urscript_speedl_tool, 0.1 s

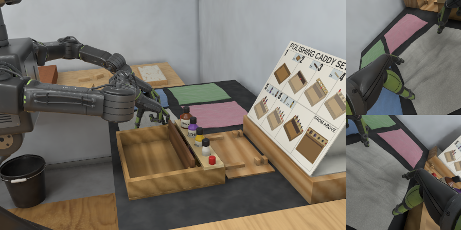R -107 559 1238, -2 100 3, 95 1 32, 96, tips 13 -12 123, 26 101 126, 6 107 127, -10 41 65, -22 40 59. L -149 556 1432, -1 100 -4, -100 -1 -9, 96, tips 15 12 123, 25 -103 125, 6 -106 126, -10 -41 66, -22 -39 59. Base. Camera 591, -2 39 92, 100 5 0

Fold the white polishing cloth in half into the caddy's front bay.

speedl(in_tool([-0.003, 0.001, 0.006, -0.03, 0.03, 0.04]), a=5) # right
rq_move(0) # right
set_thumb([0.008, 0.010, 0.002]) # right
set_index([0.000, 0.000, 0.000]) # right
set_middle([0.001, -0.010, -0.010]) # right
set_ring([0.000, 0.000, 0.000]) # right
set_little([0.005, -0.006, 0.009]) # right
speedl(in_tool([0.000, 0.006, 0.003, 0.00, 0.00, -0.03]), a=5) # left
rq_move(0) # left
set_thumb([0.000, 0.000, 0.000]) # left
set_index([0.000, 0.000, 0.000]) # left
set_middle([0.000, 0.000, 0.000]) # left
set_ring([0.000, 0.000, 0.000]) # left
set_little([0.000, 0.000, 0.000]) # left
set_base([0.000, 0.000, 0.00])
